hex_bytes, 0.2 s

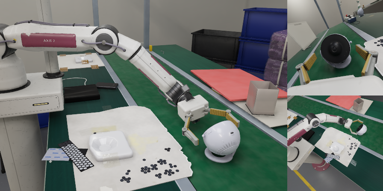R 240 419 682, 39 16 -91, -91 20 -36, 144. Camera 481, 0 39 92, 100 -1 0

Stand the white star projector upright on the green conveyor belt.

9077C5606800800800005
